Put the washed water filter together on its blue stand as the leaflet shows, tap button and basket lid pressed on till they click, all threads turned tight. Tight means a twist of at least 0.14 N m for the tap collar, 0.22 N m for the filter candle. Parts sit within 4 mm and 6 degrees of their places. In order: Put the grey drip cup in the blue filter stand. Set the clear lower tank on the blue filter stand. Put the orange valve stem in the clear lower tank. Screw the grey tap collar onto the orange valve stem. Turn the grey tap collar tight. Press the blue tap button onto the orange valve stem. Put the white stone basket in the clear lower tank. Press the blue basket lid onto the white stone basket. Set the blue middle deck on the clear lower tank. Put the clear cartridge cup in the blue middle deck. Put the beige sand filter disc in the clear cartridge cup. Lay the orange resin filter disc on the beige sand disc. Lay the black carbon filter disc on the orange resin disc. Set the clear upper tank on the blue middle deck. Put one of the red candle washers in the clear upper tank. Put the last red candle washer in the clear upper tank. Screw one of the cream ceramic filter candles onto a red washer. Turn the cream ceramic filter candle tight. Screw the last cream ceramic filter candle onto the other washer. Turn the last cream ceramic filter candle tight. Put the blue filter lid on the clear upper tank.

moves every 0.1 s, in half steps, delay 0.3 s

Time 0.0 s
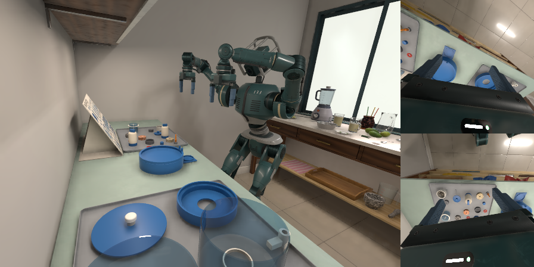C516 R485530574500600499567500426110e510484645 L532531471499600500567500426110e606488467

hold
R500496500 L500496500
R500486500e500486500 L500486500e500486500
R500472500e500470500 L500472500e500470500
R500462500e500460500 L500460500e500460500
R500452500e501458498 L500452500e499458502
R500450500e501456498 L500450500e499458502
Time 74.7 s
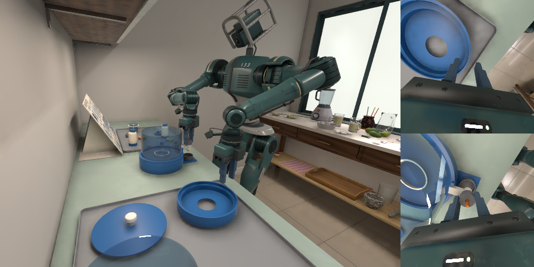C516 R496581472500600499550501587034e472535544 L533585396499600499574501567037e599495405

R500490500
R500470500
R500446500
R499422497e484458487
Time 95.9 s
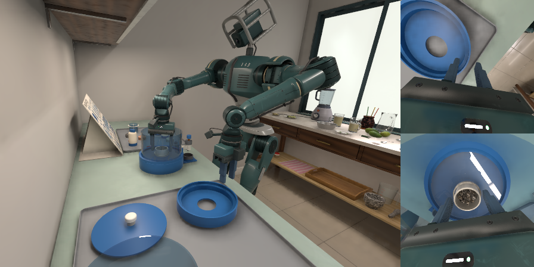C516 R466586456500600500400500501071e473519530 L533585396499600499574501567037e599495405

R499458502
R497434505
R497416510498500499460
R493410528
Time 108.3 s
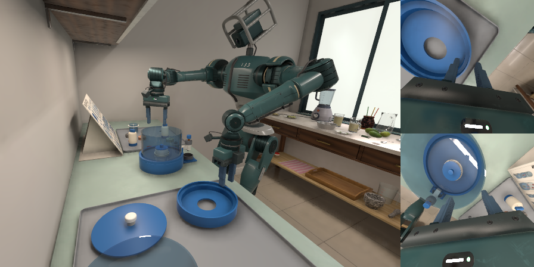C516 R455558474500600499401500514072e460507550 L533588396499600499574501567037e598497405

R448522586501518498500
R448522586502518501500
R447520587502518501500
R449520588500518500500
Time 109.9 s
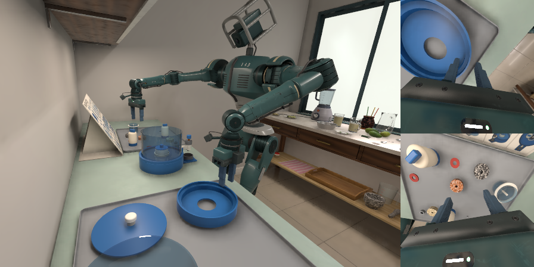C516 R410574549500600499421501561073e461509603 L533588396499600499574501567037e598497405

R460516569501514503500
R468512553501510503500
R477508538500506500500
R489504517500504500500
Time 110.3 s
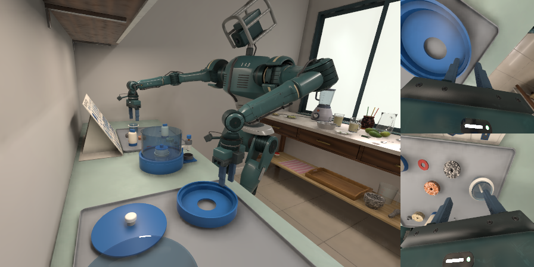C516 R398579569500600499431500572073e463510606 L533588396499600499574501567037e598497405

hold
R500500500
hold
L500502500
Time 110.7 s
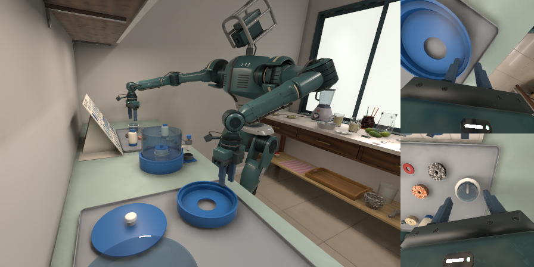C516 R395580574500600499433501574073e462511605 L533588396499600499574501567037e598497405

L502518501
L502534501502500501500
L500540500
L498538499
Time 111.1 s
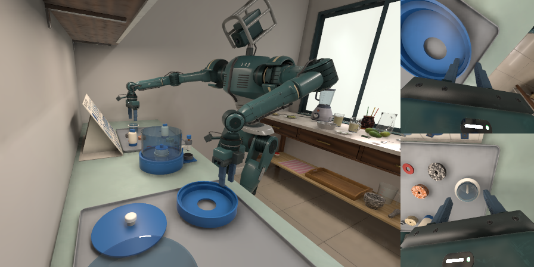C516 R395580574499600499433500574073e462511605 L533589396499600499574501567037e598497405

L500528500
L500518500
hold
L500502500
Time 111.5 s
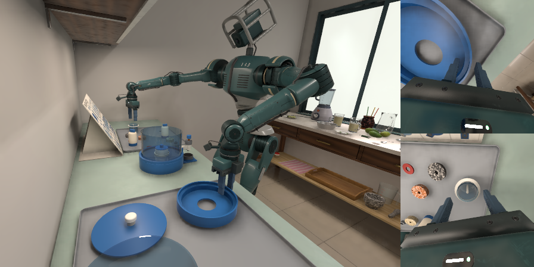C516 R395580574499600499433500574073e462511605 L533597396499600500574500567037e595501406

L500500500500500500464
hold
hold
hold
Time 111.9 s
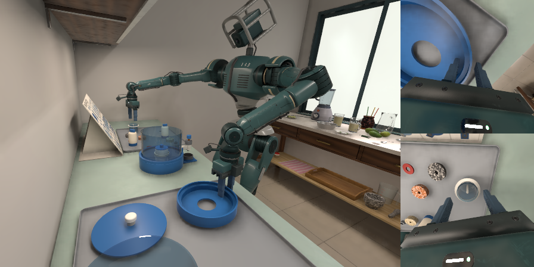C516 R395580574499600499433500574073e462511605 L533599396499600500574501567037e595502406

hold
hold
hold
hold
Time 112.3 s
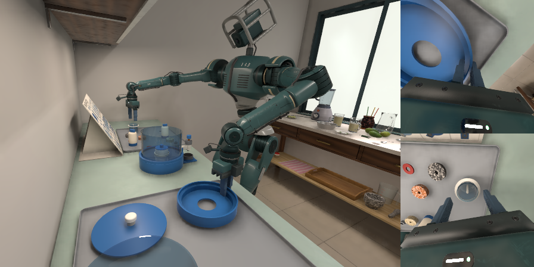C516 R395580574499600499433500574073e462511605 L533599396499600500574501567015e595502406

L499478502
L496454507
L482436524
L470426543
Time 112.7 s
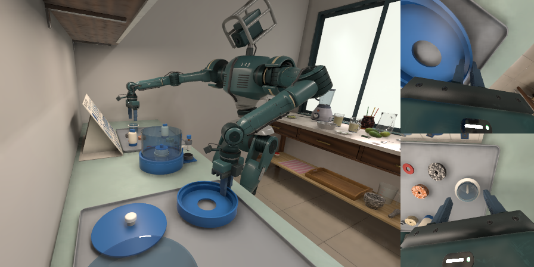C516 R395580574499600499433500574073e462511605 L533598396499600501574500567015e595501406

L460422556e483462502
L456424563e475460504
R500500500 L455426564e467462507
L457426565
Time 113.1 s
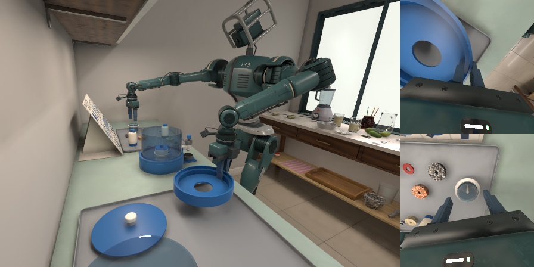C516 R395580574499600499433500574073e462511605 L528584403499600500574500567015e596496406

L454424566499500502500
L454426566
L452432570
L450444573
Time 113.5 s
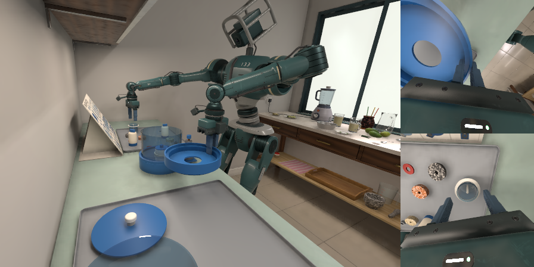C516 R395580574499600499433500574073e462510605 L519568418499600500574500567015e589488407

L445468579e432476529
L441488586
L439496590
L439498590
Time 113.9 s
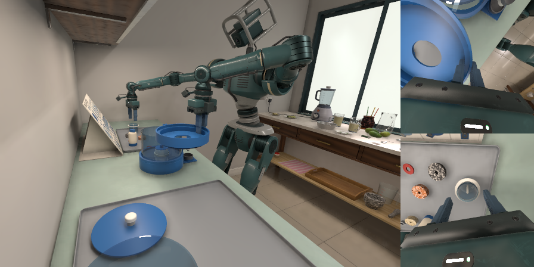C516 R395580574499600499433500574073e462510605 L508554434499600500574500568015e579481410

L439498590
L441498586
L450498573
L461500558e456498542
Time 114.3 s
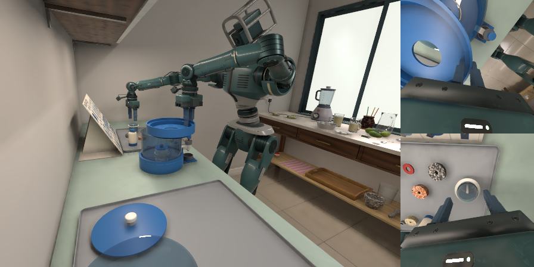C516 R395580574499600499433500574073e462511605 L494554454500600500574500567015e561480419

L473504537
L483510523
L492512510
L499510502
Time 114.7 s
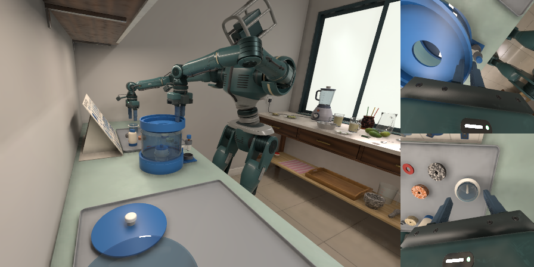C516 R395580574499600499433500574073e462511605 L484554469500600501574500567015e546481432

hold
hold
hold
hold
